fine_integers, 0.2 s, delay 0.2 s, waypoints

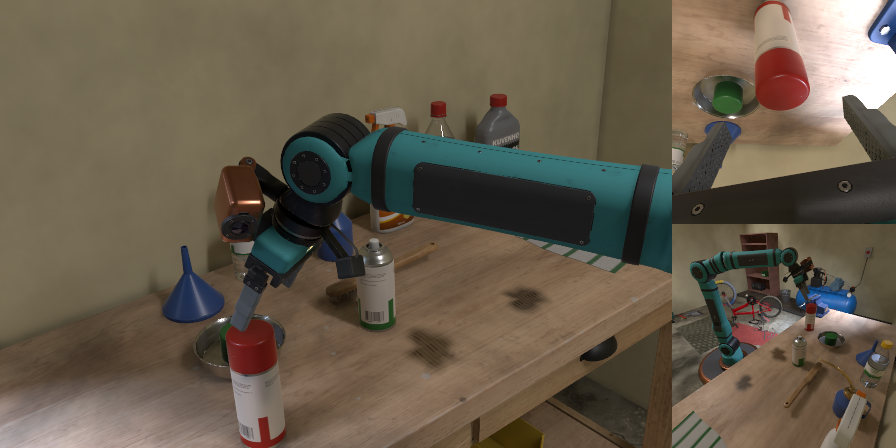R 621 287 235, 42 22 -88, -46 89 0, 100. Camera -91 660 707, 75 -51 -43, -59 -81 -6
62135,28692,23495,-6225,25866,1569,10028

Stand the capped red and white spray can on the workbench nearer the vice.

61664,28562,24716,-6230,25876,1551,10028
